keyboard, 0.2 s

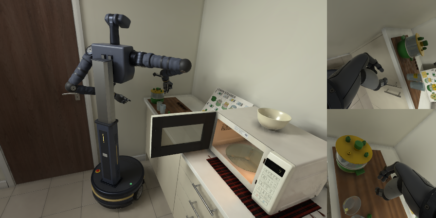R 57 522 1543, 0 100 0, 42 0 91, 24, tips 15 27 124, 24 67 125, 6 66 125, -10 40 66, -21 39 60. L -300 639 1563, 91 18 -37, -22 -53 -82, 10, tips 15 -30 124, 15 -64 125, 6 -44 74, -10 -40 66, -22 -39 59. Base. Camera 701, 3 41 91, 100 -6 0

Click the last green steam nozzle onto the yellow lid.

R> d10 f24 s29 q8
